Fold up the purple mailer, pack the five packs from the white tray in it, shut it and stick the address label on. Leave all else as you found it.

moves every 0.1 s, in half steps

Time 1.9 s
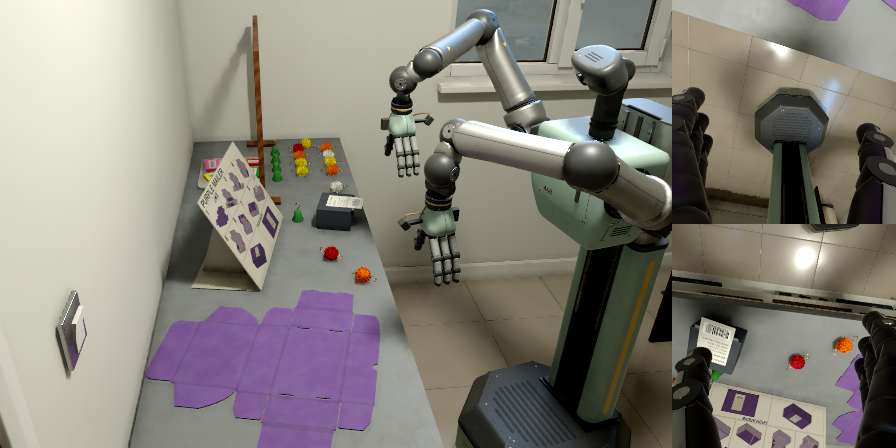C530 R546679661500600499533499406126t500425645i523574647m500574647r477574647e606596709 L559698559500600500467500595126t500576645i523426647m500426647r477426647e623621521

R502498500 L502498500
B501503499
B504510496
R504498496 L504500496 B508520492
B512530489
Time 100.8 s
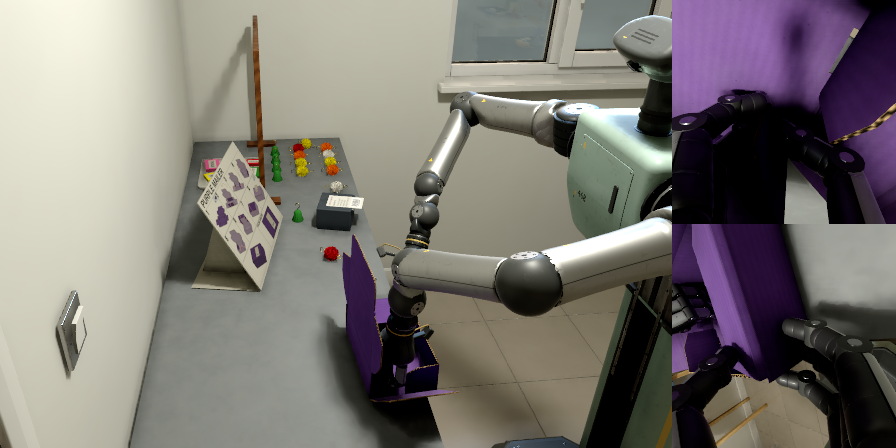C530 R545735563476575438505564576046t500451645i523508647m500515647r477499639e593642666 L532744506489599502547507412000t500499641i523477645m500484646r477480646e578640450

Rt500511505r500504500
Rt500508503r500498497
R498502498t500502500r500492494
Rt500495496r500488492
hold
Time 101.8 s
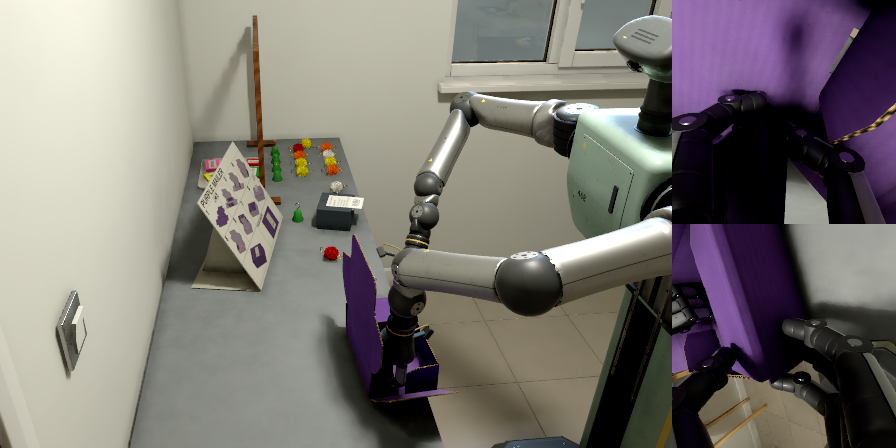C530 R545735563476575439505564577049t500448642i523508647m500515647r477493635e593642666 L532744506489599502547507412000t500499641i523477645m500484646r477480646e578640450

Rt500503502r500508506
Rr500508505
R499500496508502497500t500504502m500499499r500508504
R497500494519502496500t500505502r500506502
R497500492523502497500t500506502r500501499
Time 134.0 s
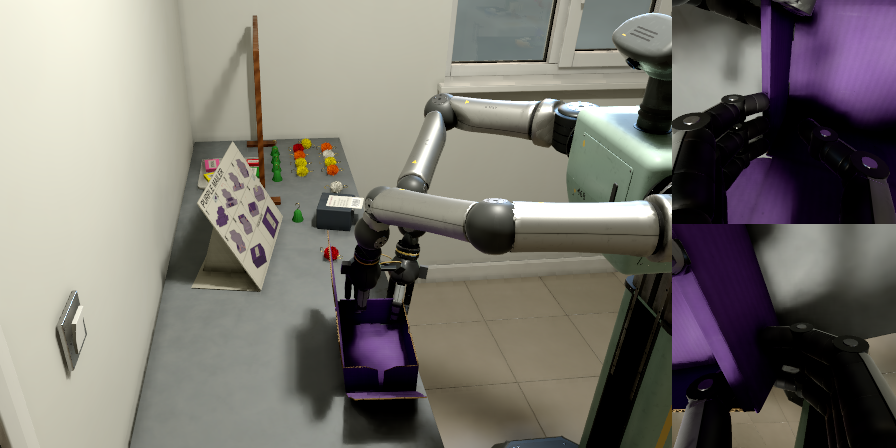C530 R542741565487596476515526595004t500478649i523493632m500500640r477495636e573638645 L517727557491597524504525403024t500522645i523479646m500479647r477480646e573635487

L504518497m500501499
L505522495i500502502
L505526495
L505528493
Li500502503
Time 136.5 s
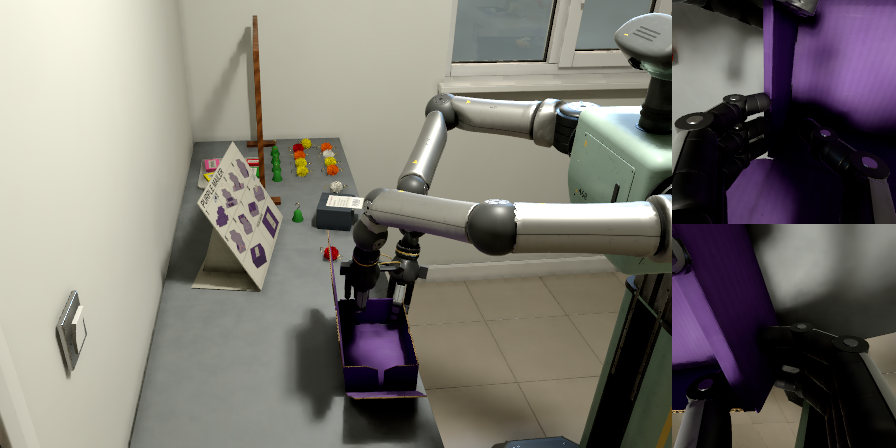C530 R542741565486596476516526595004t500478649i523493632m500500640r477495636e573638645 L517727557492596527504527404024t500522645i523480646m500480647r477480646e573636488

L505542489
hold
Li500499505
L505544491
L505544489
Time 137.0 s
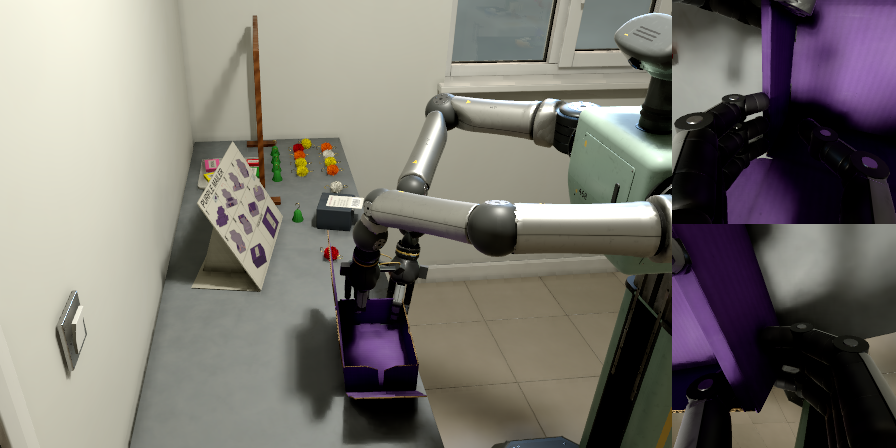C530 R542741565486596476516526595004t500478649i523493632m500500640r477495636e573638645 L517727557492596527504528404025t500522645i523479646m500479647r477480646e573636487

L505542489
Lm500502499
Li500501504
Lm500503499
Li500502504
hold
Lm500504499
hold
Li500503504
R502502498 L505544491
R502504498 Lm500505499
L505544489i500503503
R502506498
R502508498 L505544489i500504503
hold
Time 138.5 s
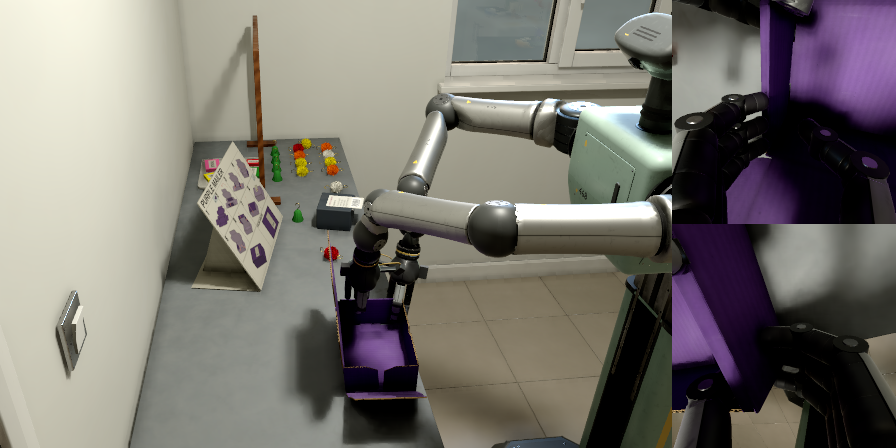C530 R542741565486596475516527595004t500478649i523493632m500500640r477495636e573638645 L517727557492596527504528404025t500522645i523478647m500479647r477480646e573636486

R502510498 L506544487m500506498
R502512498
Li500505503
hold
Li500506502m500507498
hold
Ri500496498
Ri500493497
Ri500491496 Li500507502m500508498
L506534487
Ri500491495 L505516489491500505500
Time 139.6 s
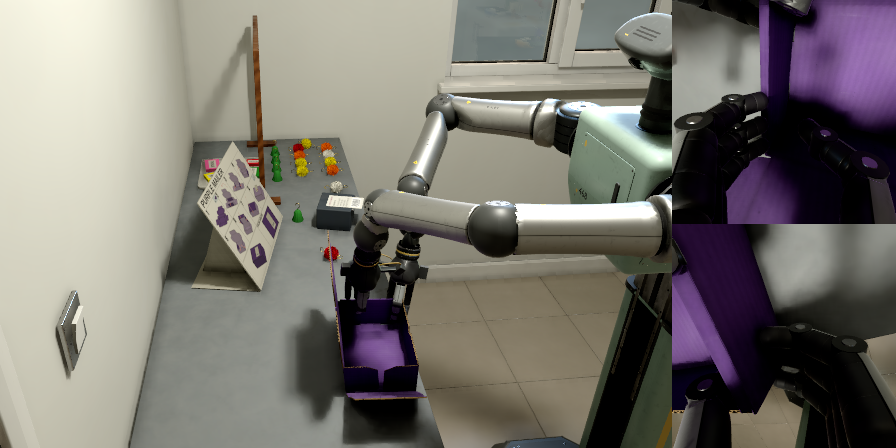C530 R542742565486596475516527595004t500477649i523492631m500499639r477495636e573638645 L517726556492596527504528404025t500522645i523478647m500478647r477480646e572636486

Ri500491494 L505504491500500502500i500508501
L505496493514500500500m500508498
L505494493531502498500
L505498495545504498500i500506498m500502499
L504506497551502496500i500499498m500496501
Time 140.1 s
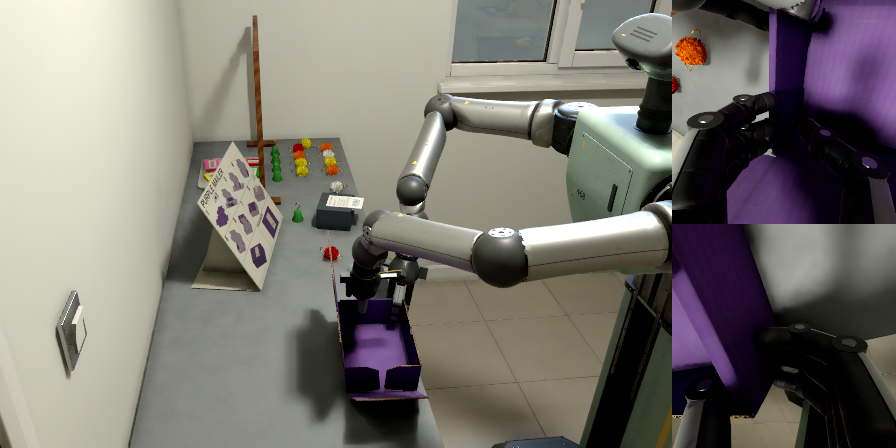C530 R542742565486596475515527595004t500477649i523491630m500499639r477495636e573638646 L517725556494586551504551414017t500521645i523485648m500486645r477480646e573641471

L502514496553502497500i500496498m500494501
L500514496542502499500i500495499m500494502
L500506498522500501500i500496500
hold
L502500500
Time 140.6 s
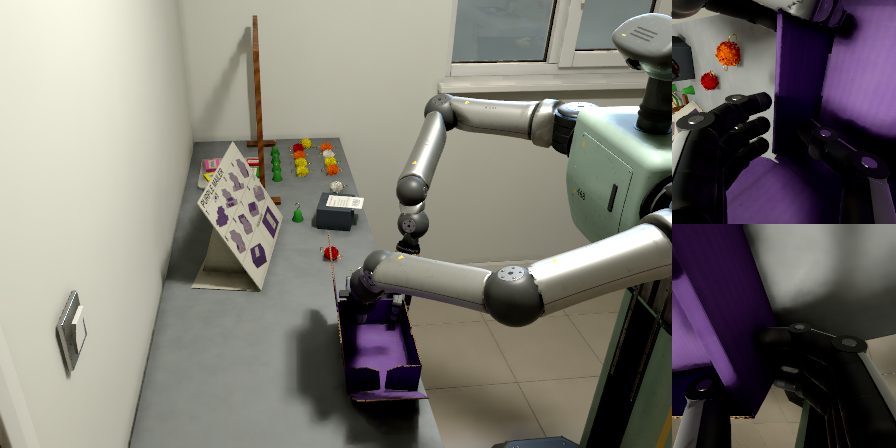C530 R542742565486596475515527595004t500477649i523491630m500499639r477495636e573638646 L517727556496571570504570429024t500521645i523480647m500480647r477480646e577652459

hold
hold
L502500496
L500500496
hold
hold
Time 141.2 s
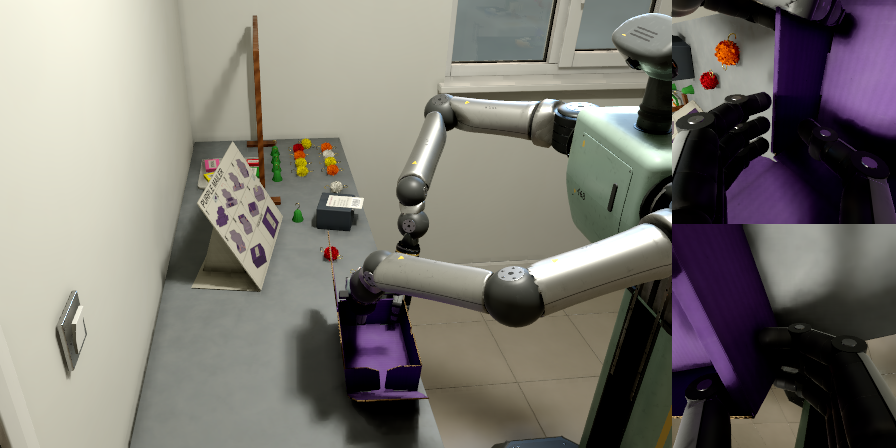C530 R542742565486596475515527595004t500477649i523491630m500499639r477495636e573638646 L517727556496571570504570429024t500521645i523480647m500480647r477480646e577653459

L502500498
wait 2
L502504498
L502508498
L502510498
L502510496
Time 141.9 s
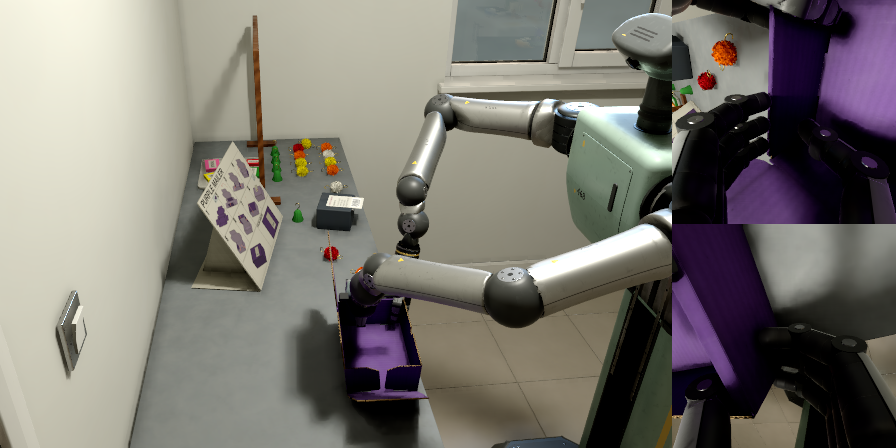C530 R542742565486596475515527595004t500477649i523491630m500499639r477495636e573638646 L517729556496571570504570429024t500521645i523480647m500480647r477480646e577653460

L502512496
L503514494
L503516494
L503518494m500502499
L504518497i500504499m500504499r500503500
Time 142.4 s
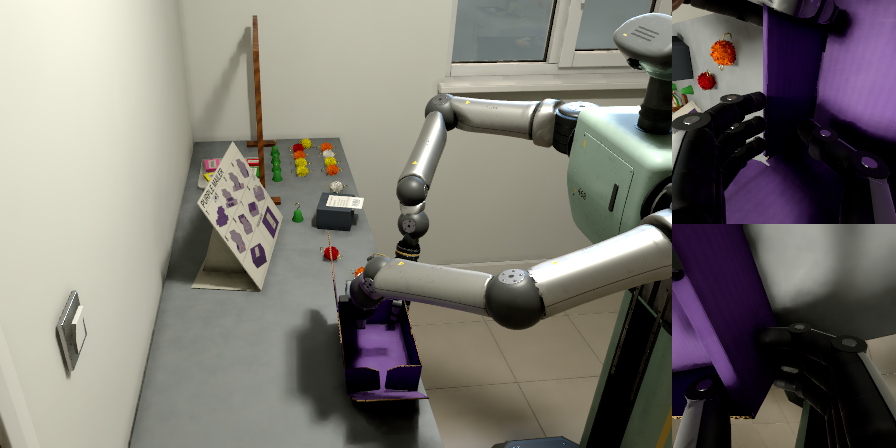C530 R542742565486596475515527595004t500477649i523491630m500499639r477495636e573638645 L517730556495570571503571430027t500521645i523477647m500477647r477477647e578654460

L504518497
Li500506499m500505499r500505500
L502516496496500498500m500506499
Li500507499m500507499r500506500
Li500508499r500506499
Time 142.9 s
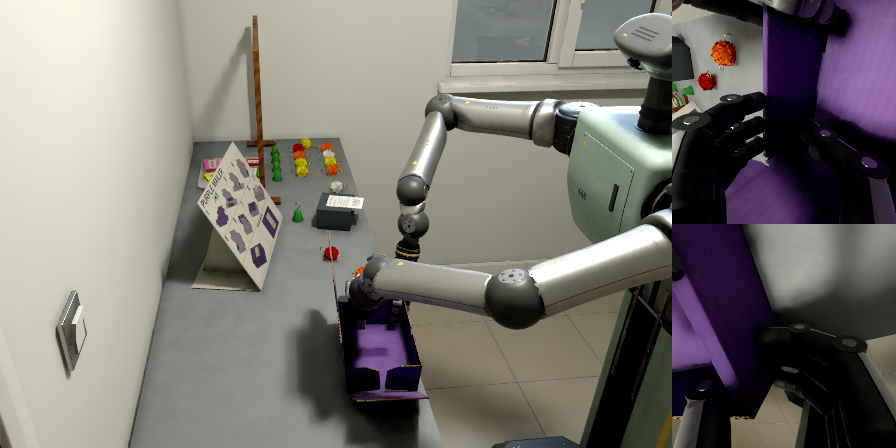C530 R542742565486596475515527595004t500476649i523491630m500499639r477495636e573638645 L517730556496570571503571430027t500522645i523477647m500477647r477477647e578654460

L505518495m500508499r500507499
L505520495i500508499
L505524493r500507499
L505526493i500509498m500508498
L503528492m500509498r500508498
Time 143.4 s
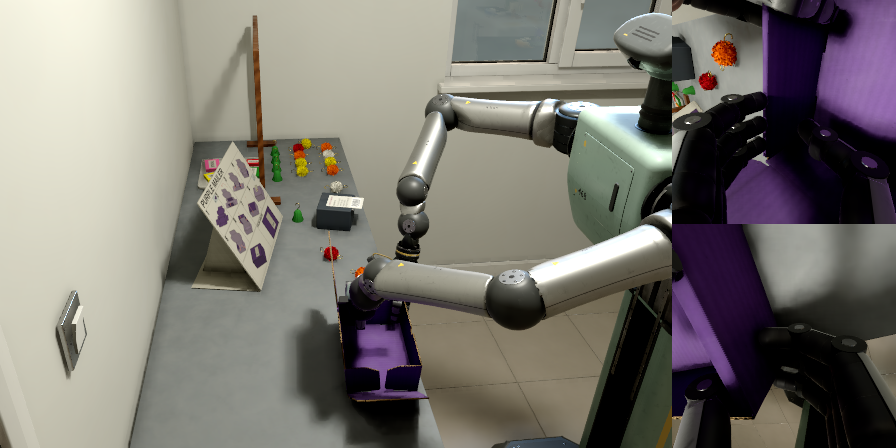C530 R542742565486596475515527595004t500476649i523491630m500499639r477495636e573638645 L517730556496570572503572431026t500522645i523477647m500478647r477478647e578655460

L505530493i500510498
Lr500509498
Li500511498m500510498
R502508498 Lr500509498
Lm500511498
Li500512498r500510498
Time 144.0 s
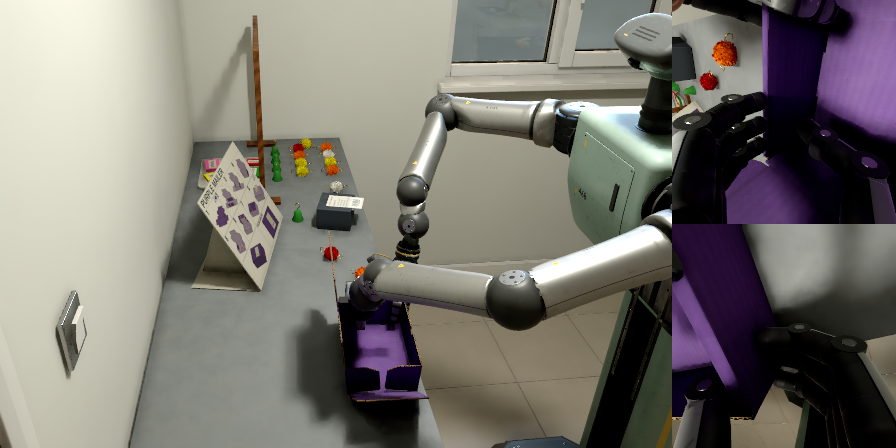C530 R542742565486596475515527595004t500476649i523491630m500498638r477495636e573638645 L517730556496569572503572431026t500522645i523477647m500478647r477478647e578655460

Li500512497m500511497
L505532491i500513497m500512497
L505536491r500511498
L505538489r500511497
L505540489i500513497m500512497
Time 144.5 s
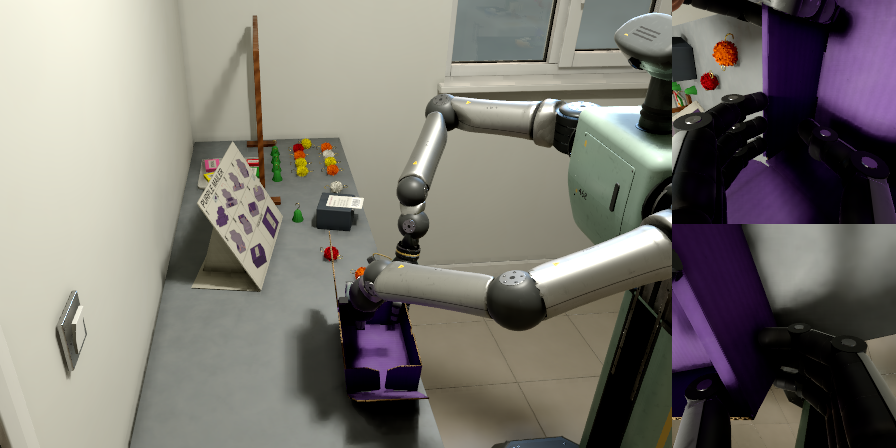C530 R542742565486596476516527595005t500476649i523491630m500498638r477495636e573638645 L517730556496569573503573431026t500522645i523478647m500478647r477478647e578655460

L505542489i500514497
L505544489i500514496m500513497
R502508498500498498500 Li500515496r500512497
L505544489m500514497
Li500516496r500513497
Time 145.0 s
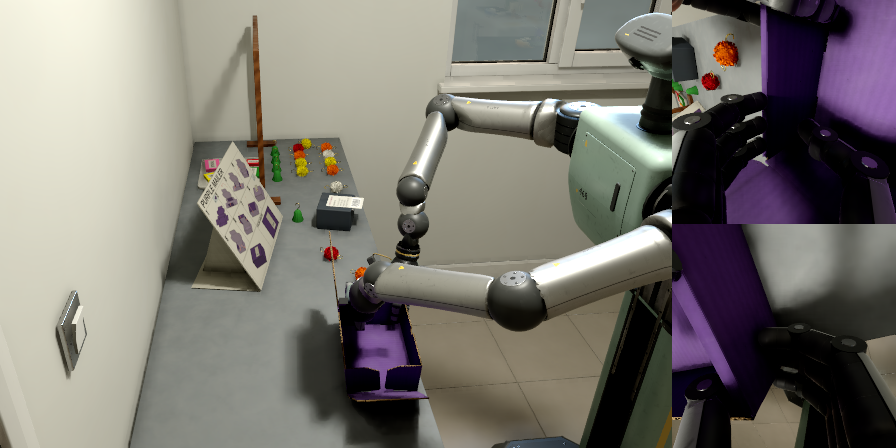C530 R542742565486596475515527595005t500476649i523491630m500498638r477495636e573638645 L517730556496568573502573432026t500522645i523477647m500478647r477478647e578656460

Lm500515496
hold
Li500517496
Lm500516496r500514497
L506546487i500518496
L506548487
L506550487i500518495
L506552487i500519495m500517496r500515496
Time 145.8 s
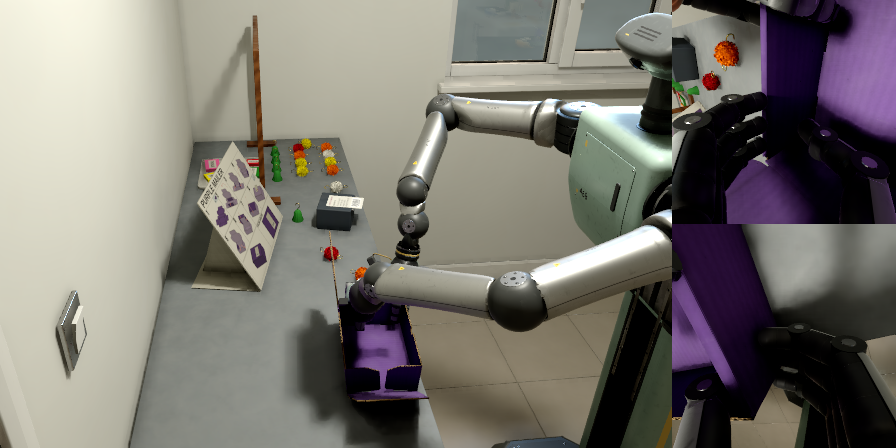C530 R542742565486596475515527595005t500476649i523491630m500498638r477495636e573639645 L517730556496568573502574432026t500522645i523477647m500478647r477478647e578656460

L506554487
L506556485i500520495
Lm500518496r500516496
Li500521494m500518495
Lm500519495
Li500522494r500517496
Lm500520495
hold
Li500523493r500518495
Lm500520494
L506552487t500502500i500522493m500519494r500516495
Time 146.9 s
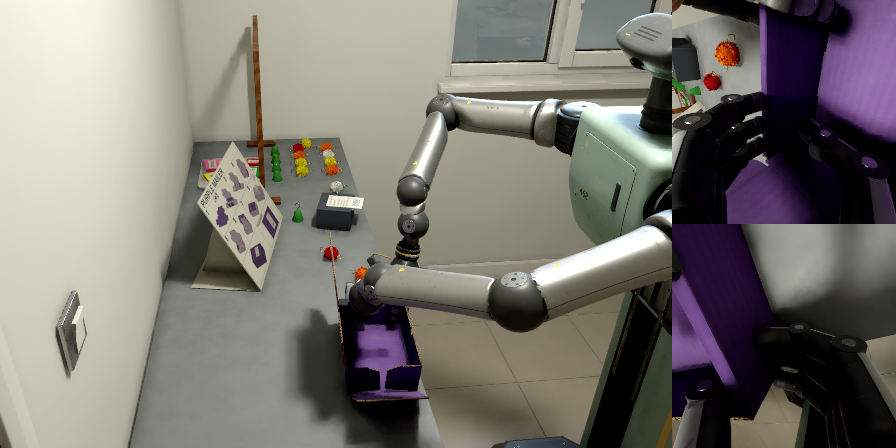C530 R542742565486596475515527595005t500476649i523491630m500498638r477495636e573639645 L517730556496567574502574433026t500522645i523477647m500478647r477478647e578656460

L505534491t500504500i500520494m500517495r500514496
L505512493486498496500e493484505
L505490493486498498500i500518494m500515495r500512496e492468497
L508468483482500502500t500501500i500515495m500512496r500509497e491458491
Ri500499500 L518438456465504510500i500509496m500506498r500503499
